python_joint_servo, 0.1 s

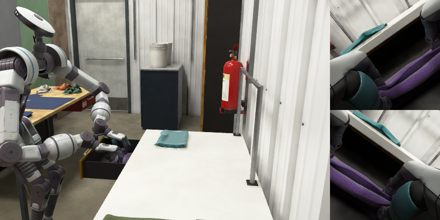R joints 31 35 -52 112 -24 -57 67, 593 -74 687, 36 2 -93, 93 7 36, 5, tips 23 43 153, 31 69 155, 7 68 153. L joints 63 47 -92 114 -21 -65 97, 589 106 691, 35 -3 -94, -93 8 -35, 5, tips 20 -44 153, 25 -69 154, 6 -68 154. Torso joints 487. Base. Camera 1114 -1736 1502, -13 96 -26, 99 13 0
right.servo_j([0.539, 0.605, -0.915, 1.961, -0.415, -0.997, 1.171])
right.gripper.move(0.005)
right.move_thumb(0.023, 0.043, 0.153)
right.move_index(0.031, 0.069, 0.155)
right.move_middle(0.007, 0.068, 0.153)
left.servo_j([1.094, 0.818, -1.613, 1.991, -0.359, -1.129, 1.686])
left.gripper.move(0.005)
left.move_thumb(0.020, -0.044, 0.153)
left.move_index(0.025, -0.069, 0.154)
left.move_middle(0.006, -0.068, 0.154)
torso.move(0.487)
base.move(0.000, 0.000, 0.000)

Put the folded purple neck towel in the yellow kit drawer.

right.servo_j([0.523, 0.605, -0.916, 1.962, -0.425, -0.995, 1.175])
right.gripper.move(0.000)
right.move_thumb(0.025, 0.078, 0.139)
right.move_index(0.029, 0.047, 0.144)
right.move_middle(0.007, 0.058, 0.149)
left.servo_j([1.080, 0.819, -1.614, 1.990, -0.369, -1.129, 1.691])
left.gripper.move(0.000)
left.move_thumb(0.025, -0.078, 0.138)
left.move_index(0.029, -0.046, 0.144)
left.move_middle(0.007, -0.058, 0.149)
